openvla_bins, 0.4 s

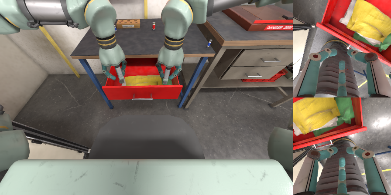R 89 -90 461, 1 56 83, 71 58 -40, 28, tips 0 -23 146, 19 11 147, -19 11 147. L -126 -93 464, 2 57 82, 50 -72 49, 32, tips 0 24 146, 21 -12 147, -21 -12 147. Base. Head 0 55. Camera 1187, -1 -57 -82

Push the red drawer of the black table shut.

113 144 140 166 120 111 25 128 131 128 124 126 128 132 126 128 128 128 128 128 128 128 57 128 128 128 128 128 128 128 128 128 128 128 128 128 128
